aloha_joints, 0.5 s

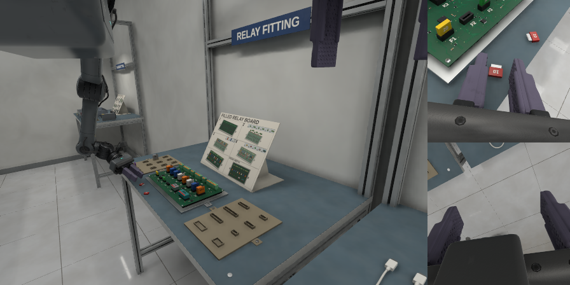R joints -8 131 7 137 -56 24 150, 329 -360 462, 0 0 -100, 0 -100 0, 94. L joints -16 51 -92 36 81 40 -97, 90 468 33, 62 -61 -50, -70 -71 0, 28. Torso joints 619. Base. Camera 115 -525 443, 31 91 -28, 94 -34 -4
[-0.288, 0.883, -1.601, 0.621, 1.407, 0.702, -1.694, 0.30, -0.145, 2.289, 0.116, 2.385, -0.975, 0.418, 2.612, 1.00, 0.619, 0.000, 0.000, 0.000]

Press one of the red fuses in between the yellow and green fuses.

[-0.316, 0.837, -1.438, 0.596, 1.296, 0.822, -1.760, 0.30, -0.143, 2.290, 0.116, 2.385, -0.976, 0.420, 2.612, 1.00, 0.618, 0.000, 0.000, 0.000]
